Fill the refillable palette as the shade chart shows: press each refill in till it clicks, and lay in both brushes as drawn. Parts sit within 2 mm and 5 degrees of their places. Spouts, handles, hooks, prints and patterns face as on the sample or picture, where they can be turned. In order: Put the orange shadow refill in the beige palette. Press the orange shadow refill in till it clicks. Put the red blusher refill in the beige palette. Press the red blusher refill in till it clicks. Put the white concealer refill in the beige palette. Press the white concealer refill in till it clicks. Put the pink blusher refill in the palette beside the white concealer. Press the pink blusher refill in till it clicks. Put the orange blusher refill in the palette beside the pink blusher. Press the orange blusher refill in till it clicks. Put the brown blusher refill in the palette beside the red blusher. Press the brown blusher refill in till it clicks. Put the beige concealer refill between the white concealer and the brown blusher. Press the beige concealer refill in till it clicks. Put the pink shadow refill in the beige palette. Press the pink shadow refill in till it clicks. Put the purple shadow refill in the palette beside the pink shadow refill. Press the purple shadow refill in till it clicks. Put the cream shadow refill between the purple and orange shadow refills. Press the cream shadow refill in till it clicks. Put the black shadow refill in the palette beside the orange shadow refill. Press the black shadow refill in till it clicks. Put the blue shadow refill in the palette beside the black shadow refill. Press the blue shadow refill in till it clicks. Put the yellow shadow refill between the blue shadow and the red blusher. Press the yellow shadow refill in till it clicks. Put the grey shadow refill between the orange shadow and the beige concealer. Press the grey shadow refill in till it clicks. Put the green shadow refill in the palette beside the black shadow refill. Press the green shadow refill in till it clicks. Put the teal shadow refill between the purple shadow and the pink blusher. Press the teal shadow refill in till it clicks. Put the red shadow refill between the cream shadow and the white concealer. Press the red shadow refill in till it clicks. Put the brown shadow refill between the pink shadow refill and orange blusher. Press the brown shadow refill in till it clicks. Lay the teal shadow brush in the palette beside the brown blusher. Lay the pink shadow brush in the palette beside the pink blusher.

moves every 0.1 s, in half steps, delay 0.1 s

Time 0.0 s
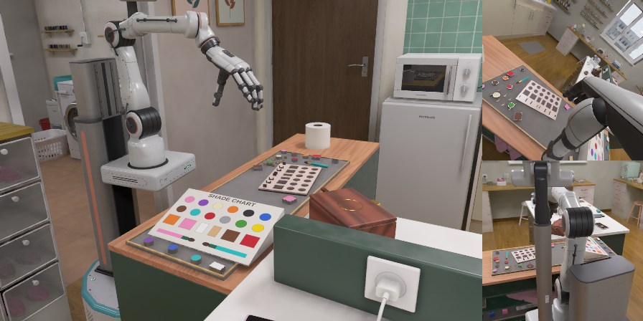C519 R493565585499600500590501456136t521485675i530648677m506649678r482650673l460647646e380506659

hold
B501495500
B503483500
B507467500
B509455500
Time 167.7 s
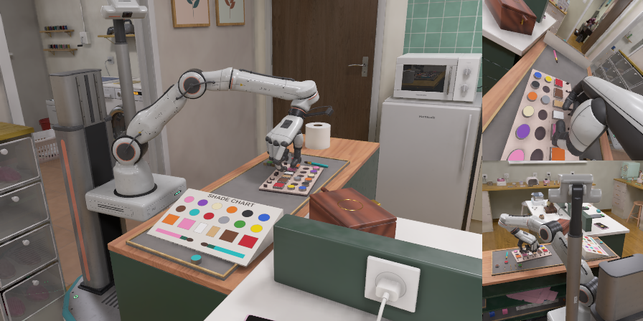C519 R536628584500600500431499428015t524541655i525592656m509562602r486557593l470554583e453548615

R458498599502488501500m500500503
R460500594501490503500
R462502586501490503500
R471504562
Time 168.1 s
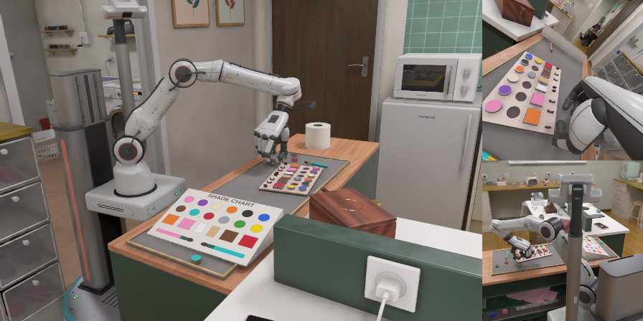C519 R526628608500600499438499421015t524541655i525592656m509561605r486557594l470555584e442539625

R482504538502496501500
R493502514
R496500503
hold
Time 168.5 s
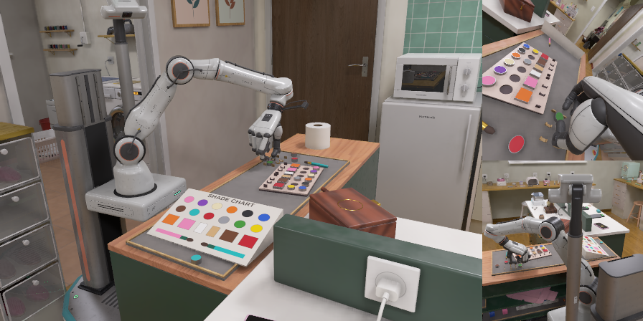C519 R523629616499600499441499419015t524541655i525592656m509561605r486557594l470555584e440538626

R498498499
R498498499
R497506496
R494516495
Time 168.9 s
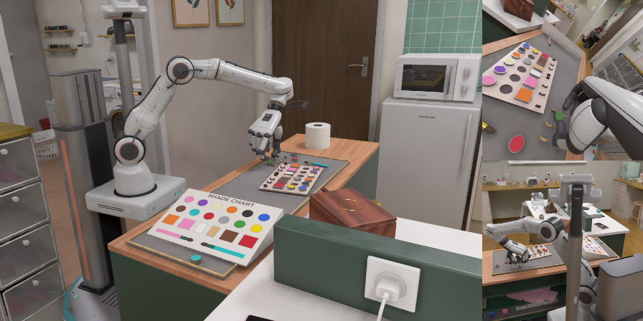C519 R523629616499600500441499419015t524541655i525592656m509561605r486557594l470555584e440539626

R494520495
R494520495
R495516496
R496510498t500503499i500498500
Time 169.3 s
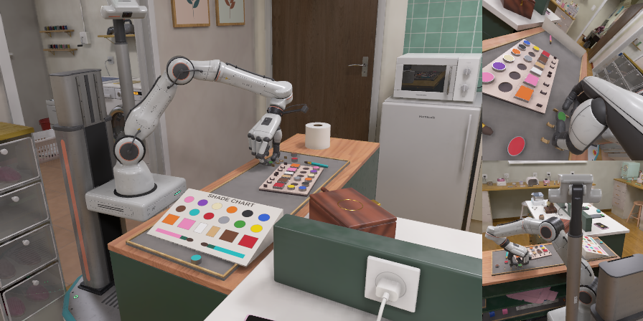C519 R522633615499600500441499419015t524541655i525592656m509561605r486557594l470555584e441539626

R496504498t500505500i500495501
R498504499i500495500
Rt500499500i500495500
Ri500499500
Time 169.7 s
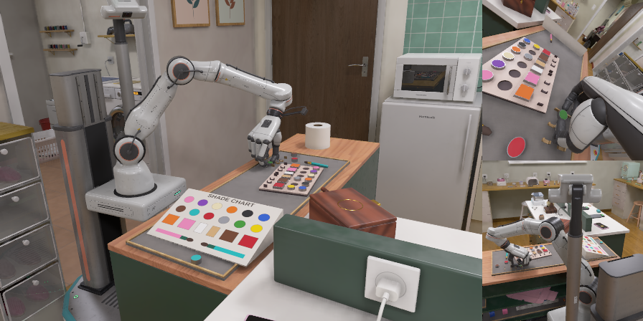C519 R522634614499600500441499419009t524545655i525590657m509561605r486557594l470555584e441539626

Rt501500499i501497499m500501499r500500499
R498500499t501504498i501494497m500500496r500500496l501501497
R498494499t501507498i501492497m500500495l501501496
R498488499t501505499i501494498m500500495r500500496
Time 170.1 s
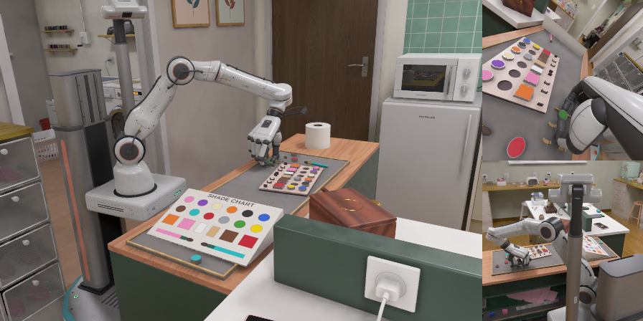C519 R522635614499600500441499420009t524544654i525588656m509562604r486557593l470555583e441539626

R499478497t501506499m500500495r500500496l501501496
R500472491500496500500i501494498m500500496r500501496
R505470471500488500500t501507498m500500496r500501496l501501497
R512472451500480500500m500500496r500501496l500501497
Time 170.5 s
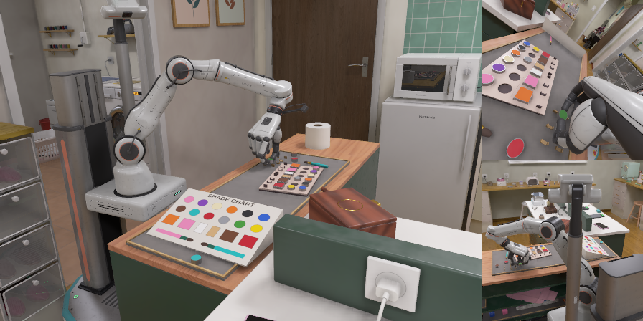C519 R522631614499600500442499419008t524545654i525587656m509562597r486557587l470557578e440538626

R518480429501474498500i501493497m500500496r500501496l500501497
R521490417501468498500m500500496r500501496l500501497
R521494413500466500500m500501497r500501497l500501497
R524496412498466499500t500507497r500502498
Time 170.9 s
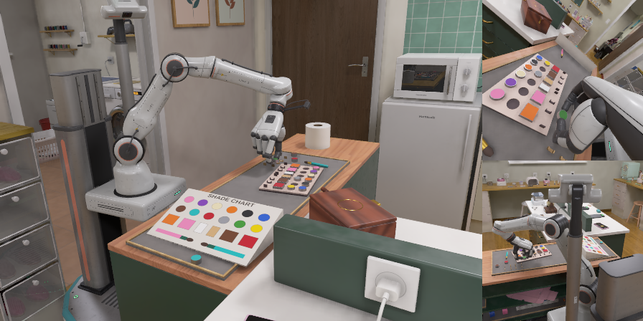C519 R526627600499600501458500409008t524545654i525586656m509562592r486558582l470558574e436535621

R524498412499466497500m500502498r499502498l500501499
R522498411499466497500
R523498409499464497500
R524496412499466497500
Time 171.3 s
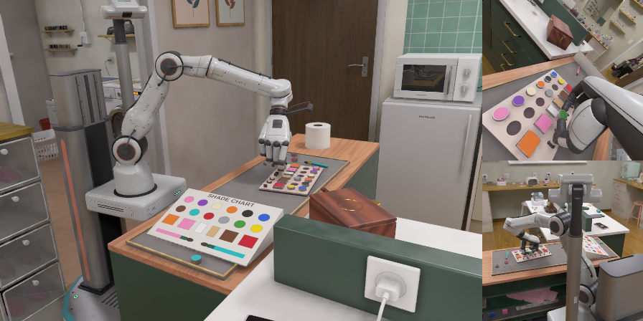C519 R532627581498600501483501401008t524545654i525586656m509564589r486560580l469559572e434533615

R520498415497468496500
R519498423497470496500
R514502442497478496500
R508506464499486497500
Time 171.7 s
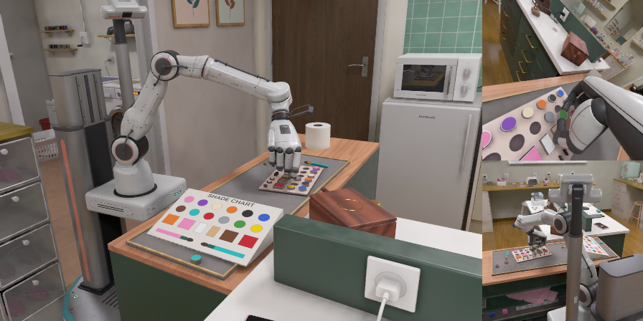C519 R537627562498600501508501400009t524545654i525586656m509564589r485560580l469560572e432532609

R503508484
R500506496
hold
R497500501
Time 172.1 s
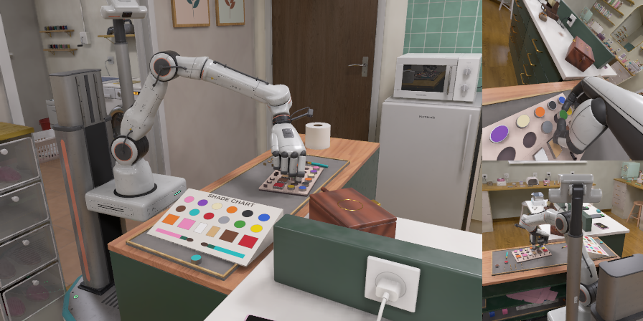C519 R538629558498600501515501401009t524545654i525586656m509564589r485560580l469560572e432533607

R498498499498500499500
hold
hold
hold
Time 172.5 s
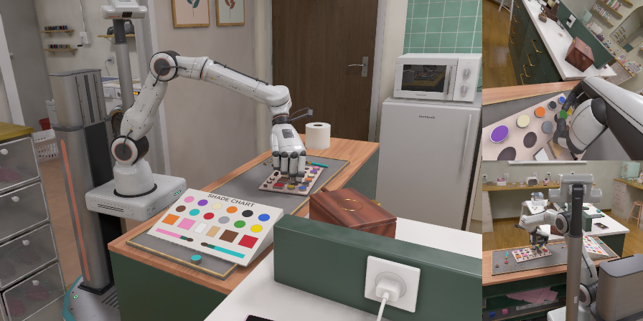C519 R539629558499600500515500401009t524545654i525586656m509564589r485560580l469560572e432533607

hold
R497500501
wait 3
R497502501
R496506500
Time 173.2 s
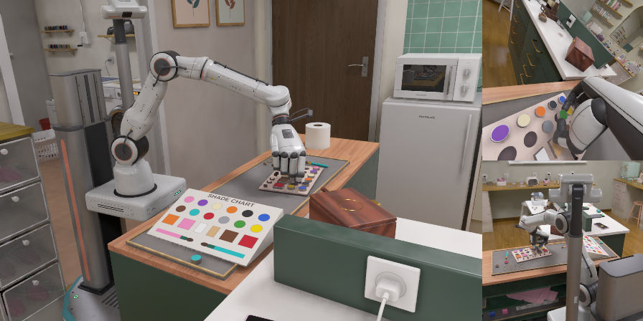C519 R539629558499600500515500401009t524545654i525586656m509564589r485560580l469560572e432533608

R496510500
R496508498t501505498i501495498r500501499
R498506499t500502499i500498499
R498504499t500499500i500501500r500499500
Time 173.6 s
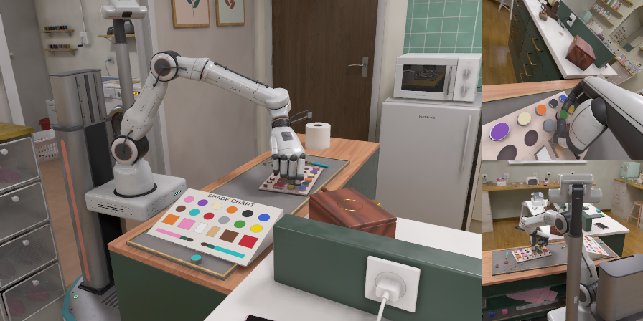C519 R538631558499600500515500401009t524545654i525587656m509564589r486560580l469560572e432533607

Rt500499500i500501500r500499500
Rt500498500i500502500
Rt500497500i500502500
Rt500497500i500503500
R498488499t500497500
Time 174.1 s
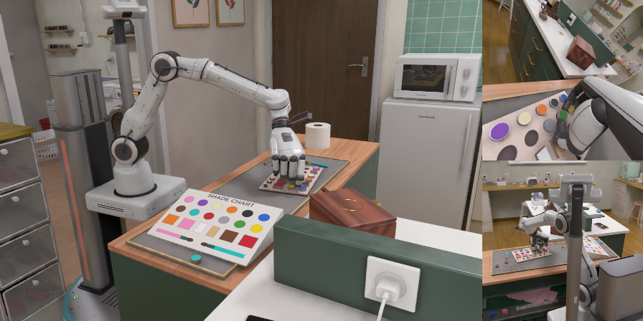C519 R538632558499600500515500401012t524543654i525589656m509564589r486560580l469560572e433533607

R497478501t501504501i500497500m500498517r500498514l501496512
R498476499t501507501i500495500
R498484499i500495500
R498492499i501495500r500500503
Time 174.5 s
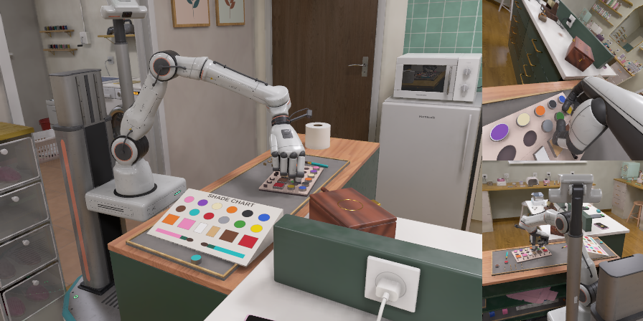C519 R538629558499600500515500401008t524545655i525588657m509561602r486557591l469556582e432532608

R498496499i501495500
Rt500502500i501495500
R498500499t499503500i500495500
R498502499t499504500i500495500
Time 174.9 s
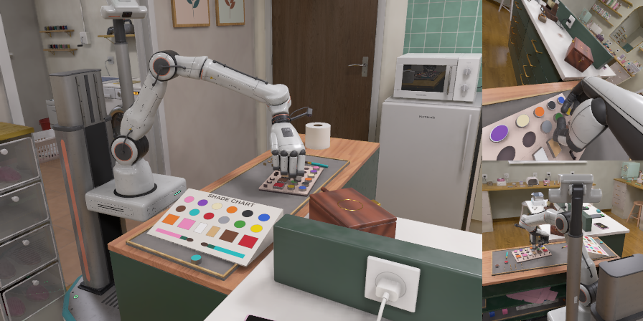C519 R538628558499600500515500401001t525549655i526582657m509562606r486557594l469556584e432532608

R497502501t500504500i500495500
R497504501t500504500i500495500
R498506499t500504500i500496500
R498508499t500504500
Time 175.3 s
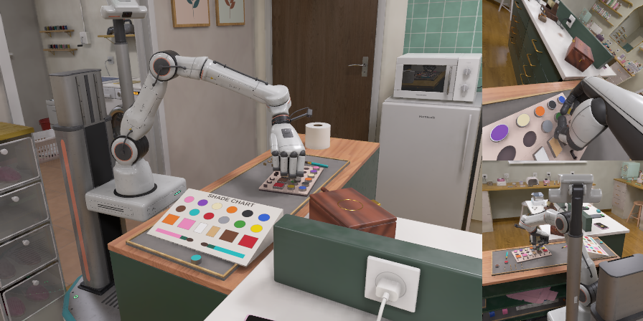C519 R538629558499600500515500401000t524553655i526577657m509562606r486557594l469556584e432532608

R498510499t500505499i500498499
R497514501t500500499
R497518501t501502498i501496498m500500498r500500498l501500499
R497524501t501505497i501493498m500499495r500500496l501501496
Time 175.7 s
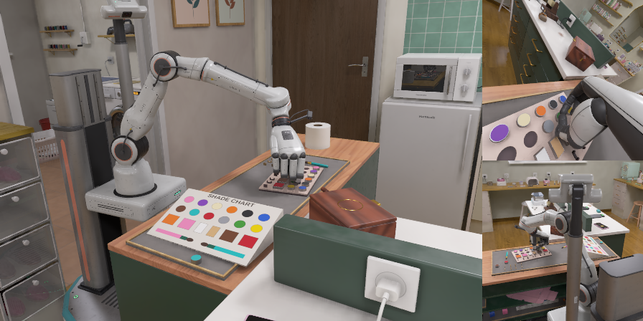C519 R538630557499600500515500401000t524557655i527575656m509562606r486557594l469556584e432533607

R497528501t501507497i501492497r500500496
Ri501493498m500500495r500500496l501501496
Rm500500495r500500496l501501497
Rr500500496l501501497
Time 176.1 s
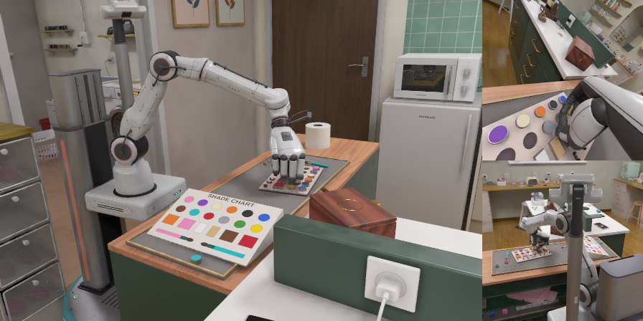C519 R538631557500600500514500401000t524557653i527573654m509561600r486557589l470557580e432533607

Rm500500496r500501496l500501497
Rm500500496r500501496l500501497
R497512505
R496498503i501494499m500500497r500501497l500501498
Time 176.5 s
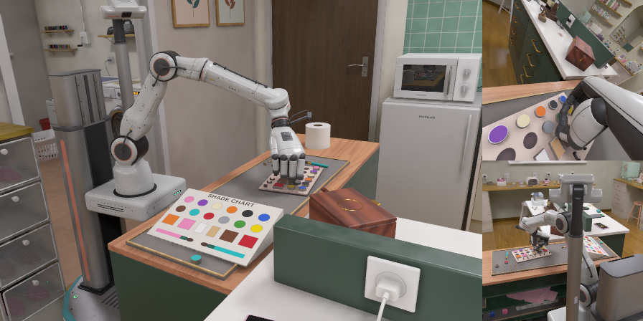C519 R538631557500600500515500401000t524557653i527573654m509562595r486558584l470558576e432533607

R489484495501498503500t501501500i500501500m500500501r500500501l501499501
R483474481500496500500t500491502i498512501m499500507r499500505l501497504
R470474460501492498500t500485502i497519501m499500507r500499506l501496506
R457484442500488500500t500485502l500499508
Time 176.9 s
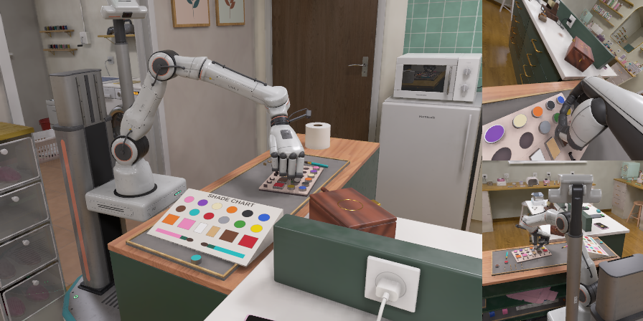C519 R537628556499600500516500401000t524555654i527576655m509561595r486558585l470557576e430532607

R449486430500486500500i499509501m500500503r500500503l500500505
R448482427500486500500t500496500i500503500m500500503r500500503l500501504
R448476427500486500500t500499499m500500503r500500503
R448470427500486500500m500500503r500500503
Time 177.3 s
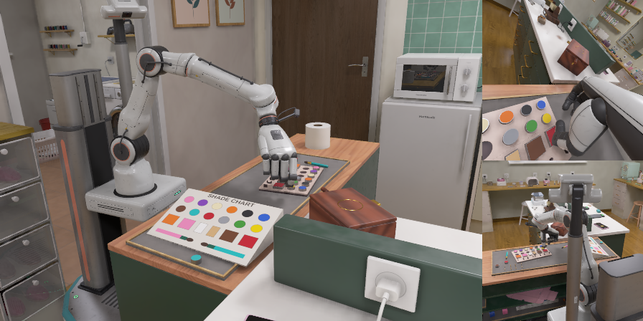C519 R527625541499600501526501403015t524540656i524592657m509561601r486558590l470555584e421528604

R448466427498486499500m500501503r500500503
R447466429498486499500
R447468429498486499500
R446470426500486500500
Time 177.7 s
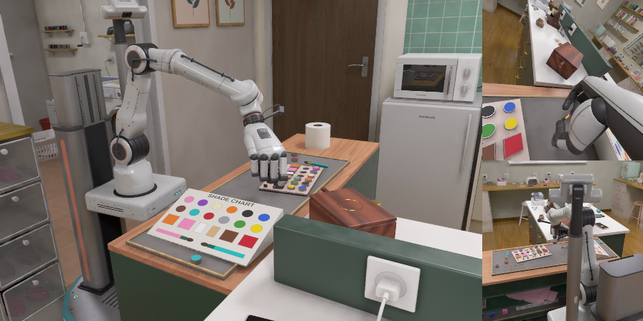C519 R516619526499600501537501407016t524540655i525593657m509562605r486557594l470556585e412525602

R447474429500486500500
R449478430498486499500
R447484429498486499500
R448492427498486499500
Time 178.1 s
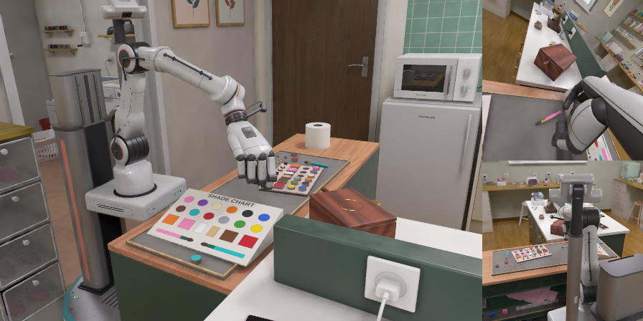C519 R505613510499600501547501412016t524540655i525593657m509562605r486557594l470556585e407524599

R448496427498486499500
R447498429500486500500
R447500429500486500500
R448506427498486499500
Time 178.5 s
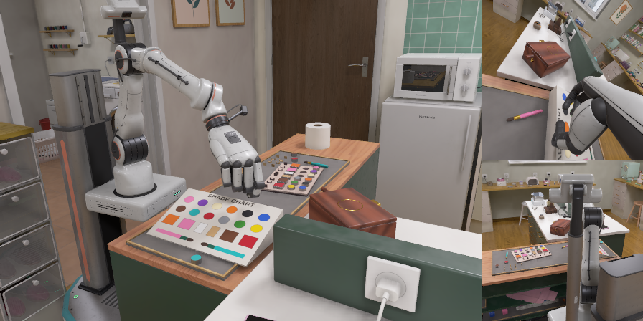C519 R494612494500600501557501418016t524540655i525593657m509562605r486557594l470556585e406525594

R448510427498486499500
R447516429498486499500
R447522429498486499500
R447526429498486499500
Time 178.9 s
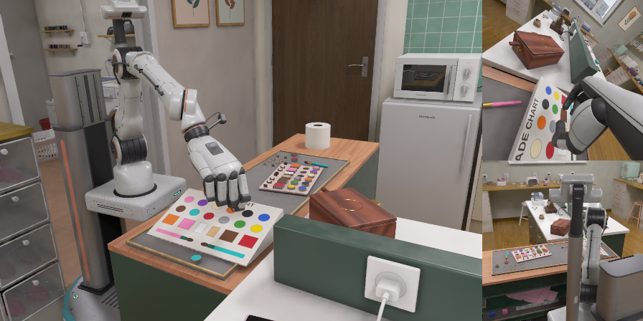C519 R483615477500600501565501424016t524540655i525593657m509562605r486557594l470556585e406528585

R447528429498486499500
R449530430498486499500
R452536433499486502500
R456538439499488502500
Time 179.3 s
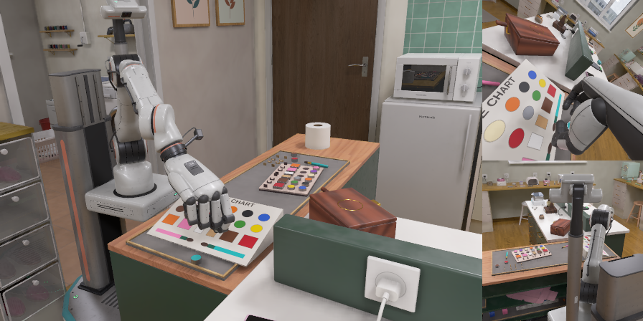C519 R472621461500600501573501432016t524540655i525593657m509562605r486557594l470556585e405533573

R466532455498492499500
R478520472498494499500
R490508489498498499500
hold
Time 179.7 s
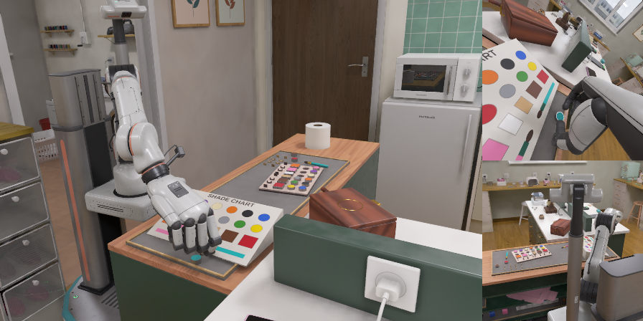C519 R465628451500600501578501438016t524540655i525593657m509562605r486557594l470556585e405540563

hold
hold
hold
hold
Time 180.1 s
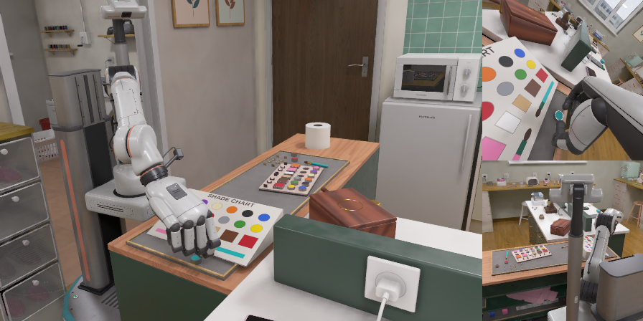C519 R464629450500600501578501438016t524540655i525593657m509562605r486557594l470556585e405540562

R501498503
R502496505
hold
hold
R499498502
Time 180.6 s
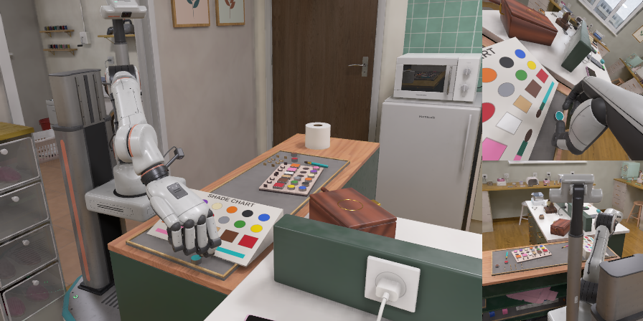C519 R465629451500600501578501438016t524540655i525593657m509562605r486557594l470556585e405540563

hold
R500502500
R503512499
R504520500
R504522500
R503518499
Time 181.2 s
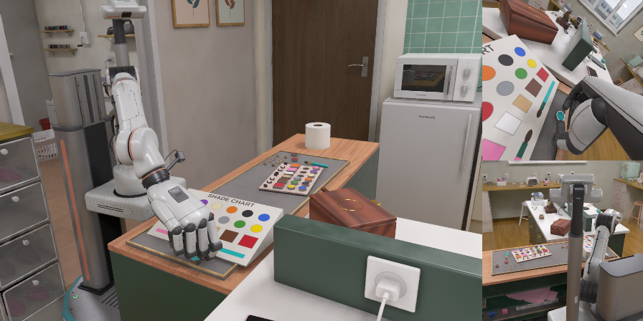C519 R465631450500600501578501438016t524540655i525593657m509562605r486557594l470556585e405541562

R500514500
R499508502t500505500i500495500
hold
R499502502i500495500
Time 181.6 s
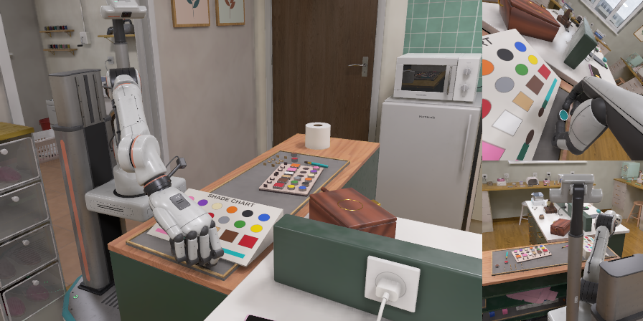C519 R466635450500600501578501438015t524541655i525593657m509562605r486557594l470556585e406542561

Rt500502500i501495500
Rt500497500i500499500
R498502504t500500499i500497499m500500499r500500498l500500499
R499498506t501503497i501495497m500500495r500500496l500500496
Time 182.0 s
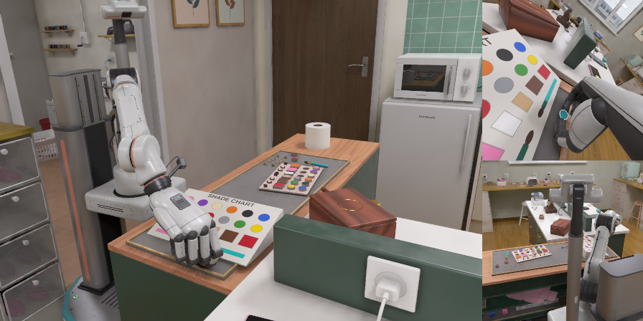C519 R466635449500600501578500438010t524544655i525589657m509562605r486557594l470556585e406542560

R501488507t501507497i501492497l501500496
R509472518500502500500m500500495r500500496l501501496
R519456535500506500500m500500496r499500496l501501496
R532448555499510502500t500506498i501494498m500500496r499500496
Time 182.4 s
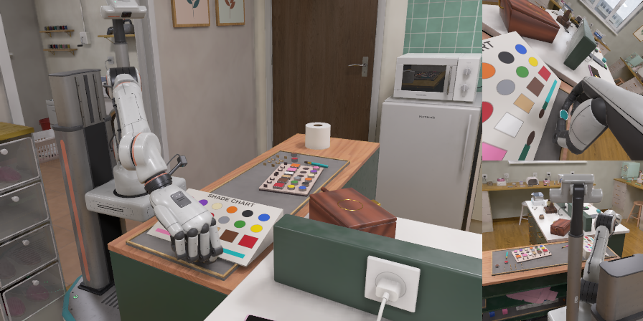C519 R467633451500600501578501437008t525545653i525587656m509562600r486557590l470556581e406540562

R542442571499514502500t500507498m500500496r500501496l500501497
R547440579500514500500i501493498m500500496r500501496l500501497
R548440580500514500500m500500496r500501496l500501497
R548448580500514500500m500500496r500501496l500501497
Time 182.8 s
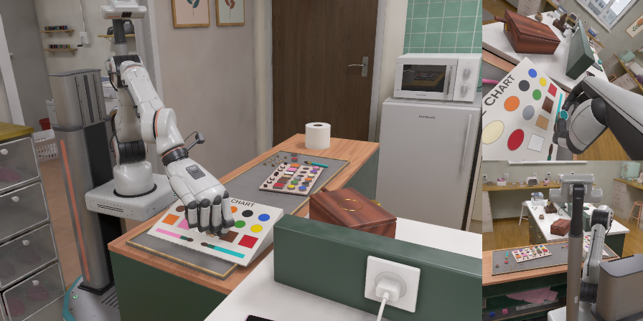C519 R475621465500600500571500430008t524545654i525587656m509562594r486558585l470558577e406532576

R548460580502516501500
R547474579502516501500t501507498m500501497r499502498l500501498
R547484578502514501500
R548492580502514501500
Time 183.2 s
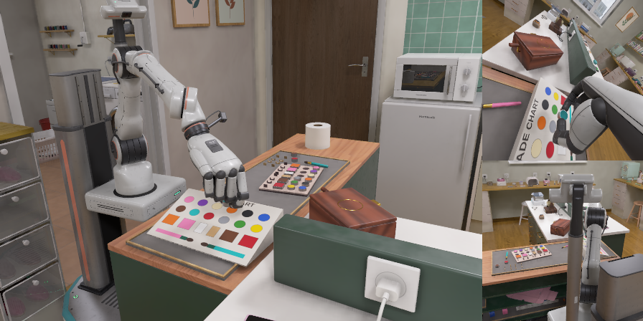C519 R486612482500600500562500422008t524545654i525587656m509562590r486559581l469559573e405526589

R548496580502514501500m500501500r500502499
R547500578500514500500
R549502578500516500500
R548506580502516501500
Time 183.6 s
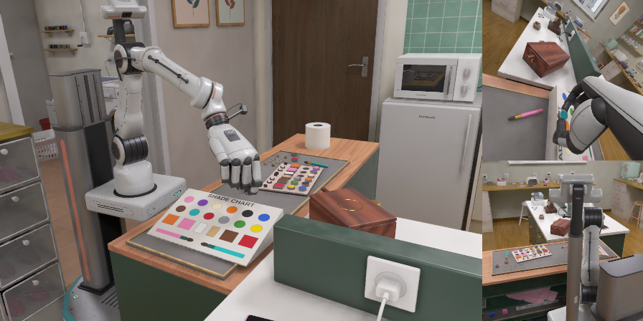C519 R497612499500600500554500416009t524545654i525587656m509564589r486561580l469559573e405524598

R547510578502514501500
R546514577502514501500
R547516578500514500500
R547520578501514498500
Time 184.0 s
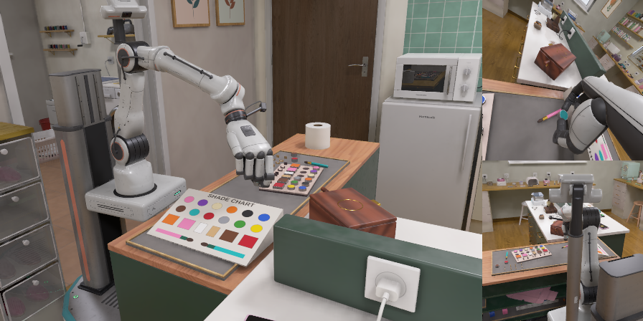C519 R507614516499600500543500410009t524545654i525587656m509564589r486561580l469559573e407523602

R547526578503516499500
R547532579502516501500
R548532580502514501500
R549530578502514501500
